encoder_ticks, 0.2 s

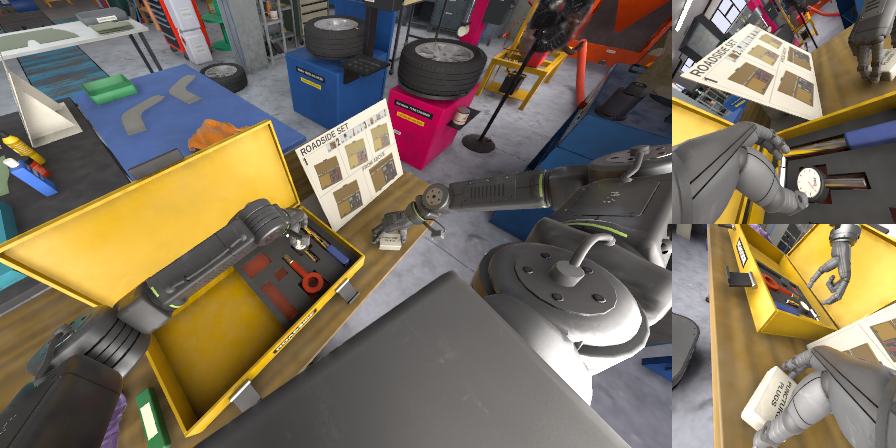R joints 76 91 -118 108 123 -26 -72, 346 -373 824, 0 0 -100, 56 83 0, 72, tips 13 -5 105, 20 85 106, 5 76 105, -8 34 55, -18 33 50. L joints 57 9 -78 96 35 -68 39, 462 -132 897, 0 0 -100, -71 71 0, 49, tips 13 -8 105, 20 -70 105, 5 -70 106, -9 -33 55, -18 -33 50. Torso joints 752. Base. Head -31 54. Camera 116 -41 1413, 50 -31 -81, -52 -85 0
2908,3084,709,3280,3443,1755,1223,72,13,-5,105,20,85,106,5,76,105,-8,34,55,-18,33,50,2694,2150,1159,3138,2449,1269,2487,49,13,-8,105,20,-70,105,5,-70,106,-9,-33,55,-18,-33,50,752,0,0,2048,1690,2659

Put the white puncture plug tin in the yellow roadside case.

2908,3084,709,3280,3443,1755,1223,71,13,-6,105,20,87,105,5,70,105,-8,34,55,-17,33,49,2694,2150,1159,3138,2449,1269,2487,50,13,-8,105,20,-70,105,5,-70,106,-9,-33,55,-18,-33,50,752,0,0,2048,1691,2659
